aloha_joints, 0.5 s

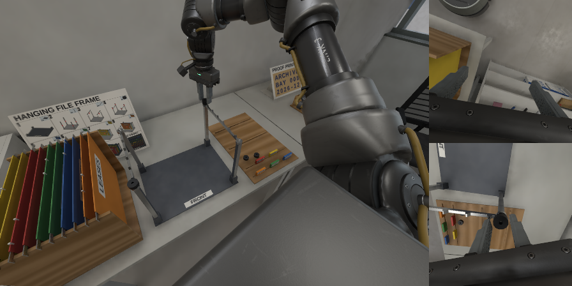R joints 125 31 -138 79 -68 35 -150, 596 -379 278, 0 0 -100, 98 21 0, 32. L joints -25 127 28 120 -70 27 142, 408 442 302, 0 0 -100, 0 100 0, 110. Torso joints 704. Base. Head -38 47. Camera 113 -49 641, 54 -42 -73, -62 -79 0
[-0.435, 2.220, 0.485, 2.099, -1.218, 0.472, 2.482, 1.00, 2.184, 0.536, -2.414, 1.377, -1.185, 0.605, -2.620, 0.29, 0.704, 0.000, 0.000, 0.000, -0.664, 0.820]

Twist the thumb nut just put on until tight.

[-0.437, 2.218, 0.484, 2.101, -1.217, 0.470, 2.483, 1.00, 2.111, 0.584, -2.237, 1.336, -1.340, 0.516, -1.572, 0.13, 0.705, 0.000, 0.000, 0.000, -0.664, 0.820]
